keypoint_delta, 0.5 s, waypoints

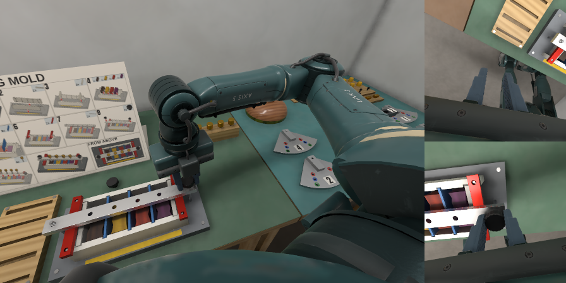R -56 354 239, 0 100 1, 90 -1 43, 28. L -421 226 2, 1 100 0, 84 -1 54, 27. Base. Camera 464, 0 69 72, 100 0 0

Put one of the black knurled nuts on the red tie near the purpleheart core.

R500500499527500534473501470 L500500500 B500500500
